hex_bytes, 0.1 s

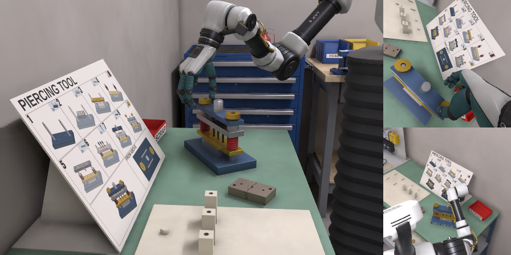R 22 250 1003, 12 99 9, -81 15 -57, 54, tips 15 13 124, 24 82 125, 6 81 125, -10 40 66, -21 39 59. Base. Camera 1263, -1 31 95, 100 2 0

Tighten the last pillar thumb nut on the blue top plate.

7BA7997F777180D7E3712800800800800800800800800800800800800800800800800800800
